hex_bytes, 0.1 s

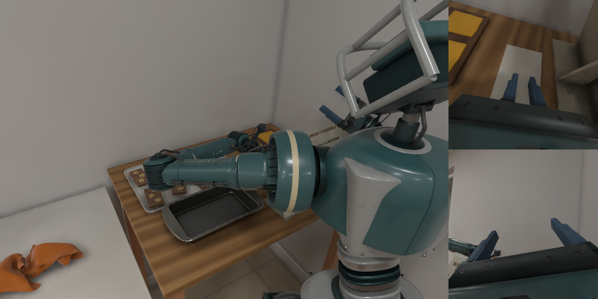R 358 357 889, -77 -45 45, 61 -27 75, 110. L 193 620 914, 65 64 40, 52 0 -85, 22. Base. Camera 678, 1 53 85, 100 -2 0

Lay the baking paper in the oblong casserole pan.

8008008008008008000008077FE809800800800CBE800800800
